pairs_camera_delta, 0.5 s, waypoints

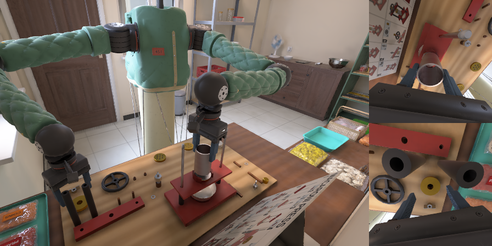R -352 227 601, -3 87 49, -55 39 -73, 75. L 62 93 585, -4 88 48, -70 -36 61, 55. Base. Camera 571, 3 -87 -49

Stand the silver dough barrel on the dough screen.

R: position x=-1 y=+16 z=+9 rotation rx=-0.2 ry=+0.4 rz=+0.2 | L: position x=+0 y=-1 z=+0 grip=-10 | base forward=+0 left=+0 turn_left=+0.0
